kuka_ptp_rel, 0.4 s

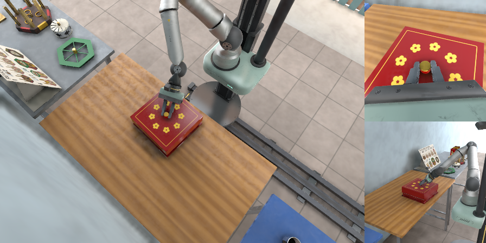R joints 75 51 76 139 -145 25 -85, 526 -8 121, 73 27 -63, 34 -94 0, 25. Torso joints 446. Base. Camera 835 353 1141, -30 -25 -92, -65 76 0

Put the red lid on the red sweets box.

PTP_REL {A1 -0.65, A2 2.35, A3 -1.07, A4 0.30, A5 -2.05, A6 1.94, A7 -0.09}
GRIP(0.2)
